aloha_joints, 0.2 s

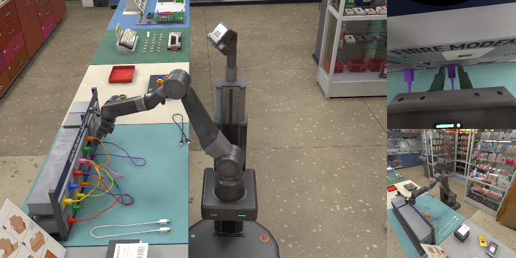R joints 98 38 70 9 43 -18, -74 -647 62, 4 -49 -87, -100 -8 0, 28. Torso joints 315. Base. Camera 1596 -13 1228, -83 -8 -54, -8 100 -3
[1.714, 0.662, 1.219, 0.162, 0.758, -0.309, 0.25, 0.315, 0.000, 0.000, 0.000]

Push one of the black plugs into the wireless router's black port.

[1.717, 0.645, 1.222, 0.162, 0.773, -0.310, 0.23, 0.315, 0.000, 0.000, 0.000]
